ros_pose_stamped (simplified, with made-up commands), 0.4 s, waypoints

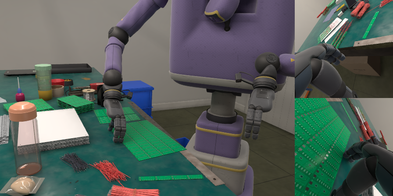R 379 -316 762, 18 -12 -98, 71 70 4, 83, tips 15 -11 104, 26 94 106, 7 94 106. L 333 121 854, 0 0 -100, -100 0 0, 83, tips 17 11 104, 26 -92 107, 7 -92 107. Camera 1093 103 1135, -89 -37 -28, -39 92 3
right_pose: {position: {x: 0.3788, y: -0.3161, z: 0.7625}, orientation: {x: 0.384, y: 0.917, z: -0.022, w: 0.107}}
right_gripper: {position: 0.0826}
right_thumb: {thumb_x: 0.0147, thumb_y: -0.0109, thumb_z: 0.1040}
right_index: {index_x: 0.0263, index_y: 0.0942, index_z: 0.1060}
right_middle: {middle_x: 0.0072, middle_y: 0.0942, middle_z: 0.1060}
left_pose: {position: {x: 0.3335, y: 0.1210, z: 0.8535}, orientation: {x: 0.707, y: -0.707, z: -0.001, w: 0.000}}
left_gripper: {position: 0.0826}
left_thumb: {thumb_x: 0.0168, thumb_y: 0.0108, thumb_z: 0.1042}
left_index: {index_x: 0.0263, index_y: -0.0918, index_z: 0.1066}
left_middle: {middle_x: 0.0072, middle_y: -0.0918, middle_z: 0.1066}

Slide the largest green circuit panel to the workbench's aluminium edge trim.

right_pose: {position: {x: 0.3407, y: -0.2901, z: 0.7573}, orientation: {x: 0.398, y: 0.912, z: -0.027, w: 0.100}}
right_thumb: {thumb_x: 0.0197, thumb_y: -0.0099, thumb_z: 0.1040}
right_index: {index_x: 0.0263, index_y: 0.0902, index_z: 0.1070}
right_middle: {middle_x: 0.0072, middle_y: 0.0917, middle_z: 0.1066}
left_pose: {position: {x: 0.3336, y: 0.1210, z: 0.8534}, orientation: {x: 0.707, y: -0.707, z: -0.001, w: 0.000}}
